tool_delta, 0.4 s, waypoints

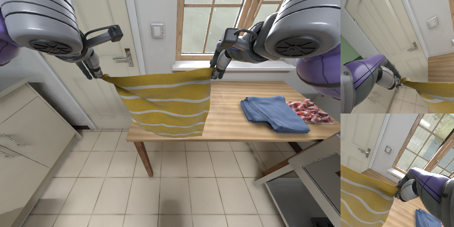R 132 171 334, -13 95 29, 3 -29 96, 0, tips 13 47 123, 23 50 126, 2 47 125, -13 47 122. L -225 171 337, -10 95 30, 54 30 -78, 0, tips 14 -47 121, 20 -59 126, 4 -49 122, -12 -51 121. Base. Head 0 46. Camera 1368, 0 72 70, 100 0 0

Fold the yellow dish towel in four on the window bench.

R500500500500500500501t506524487i495481491m503491495r500501500 L500500500t504480490i499518493m501502499r500500500 B500500500
